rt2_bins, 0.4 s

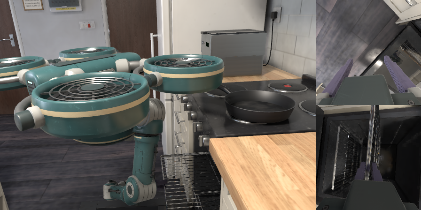R 179 -110 559, 90 -38 -23, 17 -17 97, 15. L 398 296 589, 0 0 -100, 0 -100 0, 80. Camera -470 -696 1242, 69 64 -34, 67 -74 -4

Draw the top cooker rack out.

0 100 156 129 128 128 128 255 128 128 128 128 128 128 0
